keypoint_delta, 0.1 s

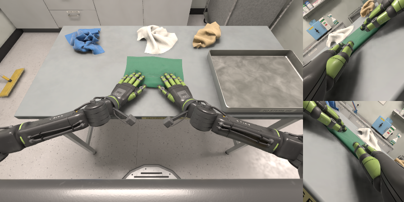R 80 540 347, -15 92 36, -30 -39 87, 30, tips 56 104 75, 27 144 97, 4 154 102, -18 145 97, -40 121 87. L -76 541 353, 20 92 34, -36 39 -85, 29, tips 55 -104 74, 27 -143 97, 5 -153 102, -18 -145 98, -40 -123 85. Base. Head 0 58. Camera 1325, 0 85 53, 100 0 0

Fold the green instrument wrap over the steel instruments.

R500501505500498503502502495t500500500i500498502m500499500r500499500l499502497 L500502504498501495502498503t500500500i500500500m500500500r500501501 B500500500
